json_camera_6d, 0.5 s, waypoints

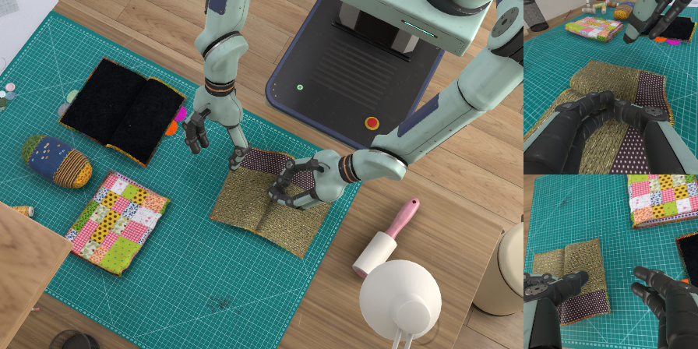R -101 -48 1376, -9 72 69, -80 -46 38, 73, tips 0 -49 177, 15 47 178, -15 47 178. L 39 35 1412, -79 25 56, -6 -94 33, 0, tips 0 3 174, 15 -4 177, -15 -3 177. Camera 1377, 4 -32 -95
{"right": {"position": [-0.101, -0.048, 1.376], "rotation": [-0.597, 0.517, -0.613, -0.797, -0.465, 0.385], "gripper": 0.073, "thumb": [0.000, -0.049, 0.177], "index": [0.015, 0.047, 0.178], "middle": [-0.015, 0.047, 0.178]}, "left": {"position": [0.039, 0.035, 1.412], "rotation": [-0.613, -0.221, -0.758, -0.064, -0.943, 0.327], "gripper": 0.000, "thumb": [0.000, 0.003, 0.174], "index": [0.015, -0.004, 0.177], "middle": [-0.015, -0.003, 0.177]}}

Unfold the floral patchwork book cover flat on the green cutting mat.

{"right": {"position": [-0.143, -0.077, 1.356], "rotation": [-0.492, 0.592, -0.638, -0.833, -0.532, 0.148], "gripper": 0.074, "thumb": [0.000, -0.049, 0.177], "index": [0.015, 0.047, 0.178], "middle": [-0.015, 0.046, 0.178]}, "left": {"position": [0.039, 0.036, 1.413], "rotation": [-0.613, -0.221, -0.759, -0.063, -0.943, 0.326], "gripper": 0.000, "thumb": [0.000, -0.020, 0.160], "index": [0.015, 0.016, 0.166], "middle": [-0.015, 0.016, 0.166]}}
